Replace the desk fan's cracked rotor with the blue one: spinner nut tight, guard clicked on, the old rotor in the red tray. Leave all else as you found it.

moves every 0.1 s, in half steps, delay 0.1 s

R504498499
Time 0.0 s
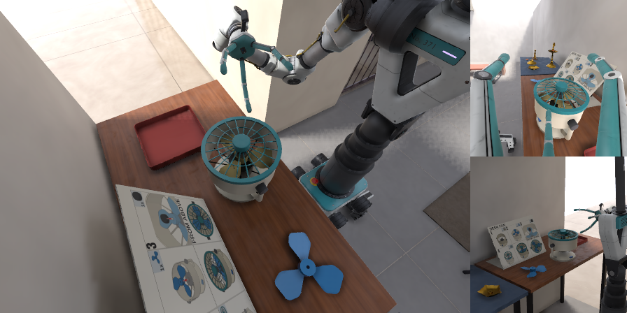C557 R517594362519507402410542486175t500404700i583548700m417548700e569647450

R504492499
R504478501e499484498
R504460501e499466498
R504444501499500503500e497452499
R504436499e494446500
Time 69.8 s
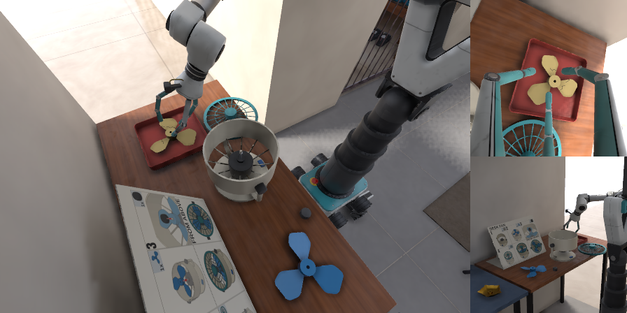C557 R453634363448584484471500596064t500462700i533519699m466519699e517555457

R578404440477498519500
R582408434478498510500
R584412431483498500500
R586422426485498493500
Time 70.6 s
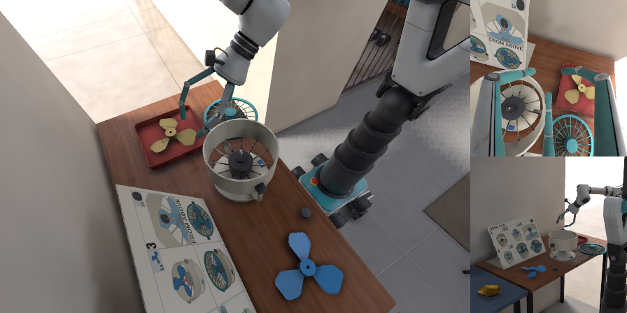C557 R484605335446576465470521593064t500462700i533519699m466519699e512552448

R605486413486496486500
R605496413484496486500
R607500412484496486500e480522420
R605504415486498486500
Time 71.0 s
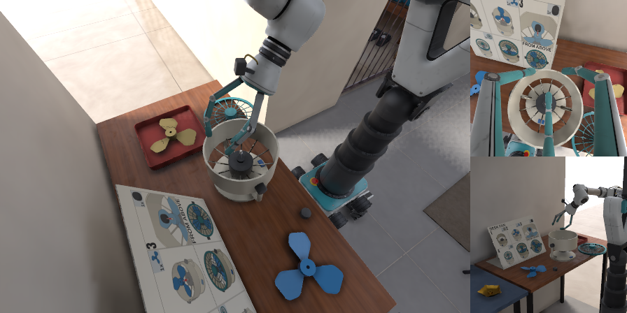C557 R502604319453577457470532590064t500462700i533519699m466519699e507555433

R607510414486498486500
R606520417488498483500
R605530419488496483500
R600544423488496485500
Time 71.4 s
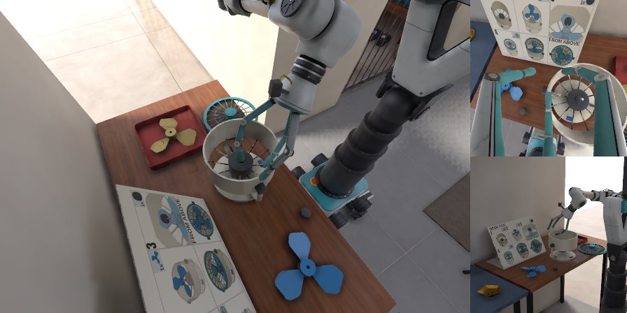C557 R518606306460578451472541587064t500462700i533519699m466519699e505559420

R599556428488498485500
R596568431488498485500e520562433
R591576435488498485500
R588582436488498485500
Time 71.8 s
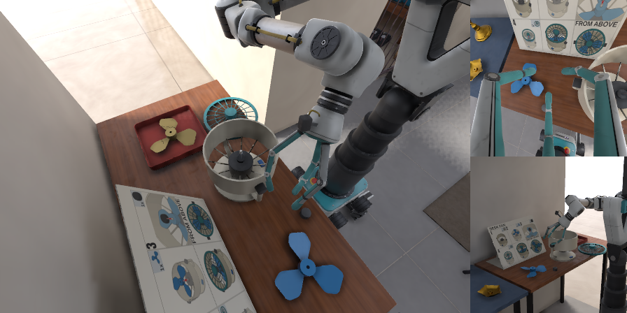C557 R536617292468577445475549584064t500462700i533519699m466519699e507570405

R585586441488496485500
R578582446490496484500
R568572454491498486500
R555556463494500489500
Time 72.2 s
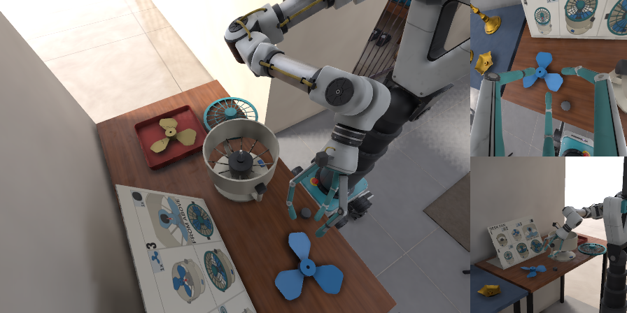C557 R550632281476576440479556580064t500462700i533519699m466519699e513583396

R541542472495500493500
R524524485
R512510493497500499500
hold
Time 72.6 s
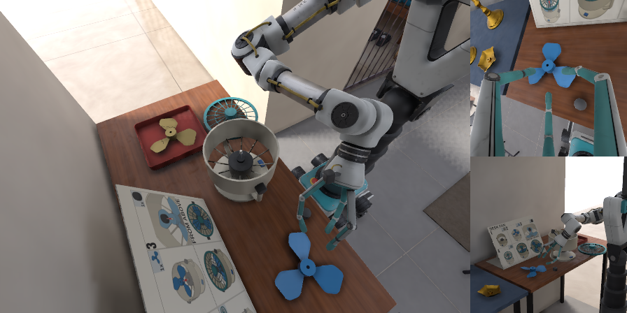C557 R557639277479576438481559579064t500462700i533519699m466519699e518590392

hold
hold
R498498488515502495500t500505500i496497500m504498501
R491500476530502489500
R484502457541502485500i497498500m504498500
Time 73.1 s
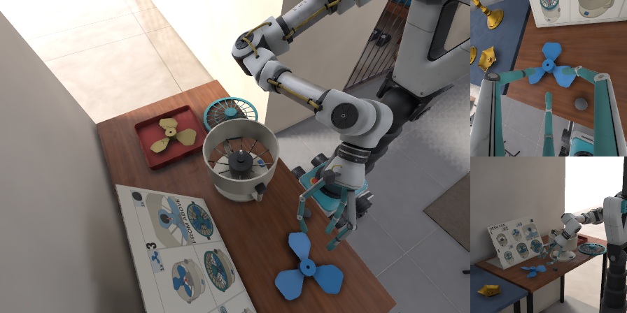C557 R556639276480578441483556581059t500465700i531518699m468518700e518589388

R481508443545502484500t500505499i494497499m505497499
R480516433545502484500t500500499i499500500m501499500
R479528431543502484500t500499500
R479542435544502486500
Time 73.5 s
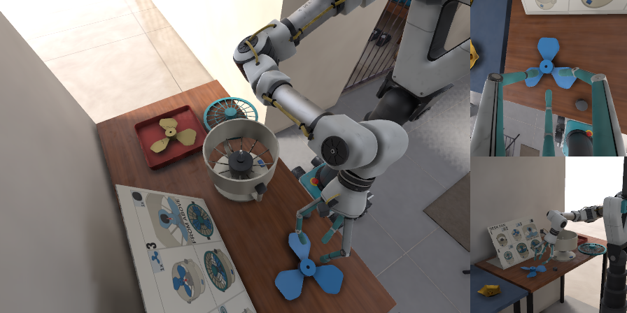C557 R554642269487591462488537592049t500469699i526515699m473516699e520584374

R481554447544502486500
R486556462544502486500i501500500
R493552475540502488500
R497540486527502492500
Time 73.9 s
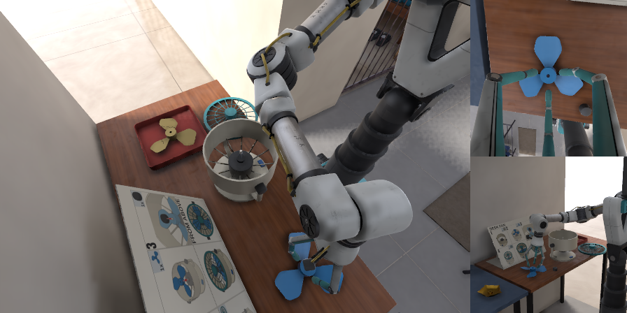C557 R550651261496599488491511599053t500467699i528516699m472516700e529581355

R501528496
R500514500
R501506502500500500500
hold
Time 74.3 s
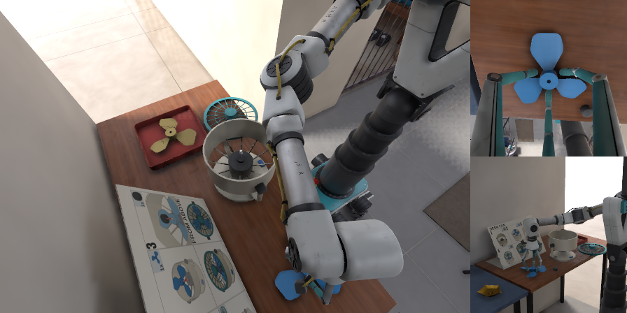C557 R550657260500600500492500600053t500467699i529516699m472516700e535580348

hold
hold
Rt500502500i498499500m503498500
Rt500508500i493496500m508496500
Rt500512500i490494500m510494500
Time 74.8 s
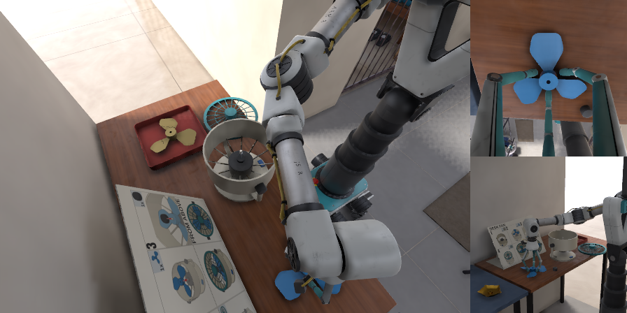C557 R550658260500600500492500600052t500467699i529516699m472516700e535580348

Rt500503499i495498499m505497499
Rt500509498i488493497m513493496
Rt500516495i479488493m521488492
Rt500520494i475486491m525486491
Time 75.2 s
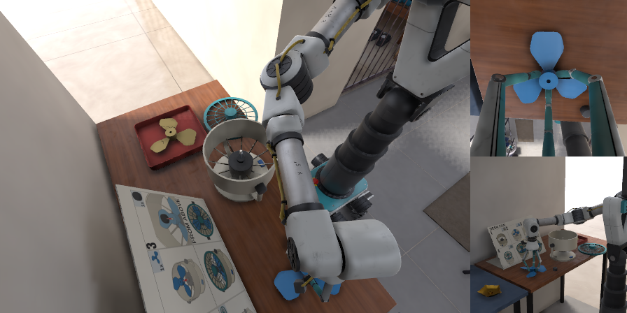C557 R550658260500600500492500600033t500476699i520512699m481511699e535580348

hold
hold
R502484499500494500500i476485490
R501468502500488500500
